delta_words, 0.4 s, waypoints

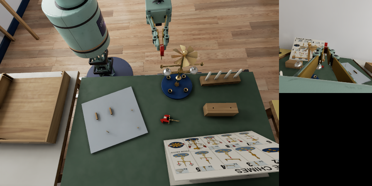R 42 521 463, 1 0 -100, -100 1 -1, 13. Camera 1602, -9 91 41, 100 10 0

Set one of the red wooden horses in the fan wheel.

R down 1 near 30 tipaway 0 close 13
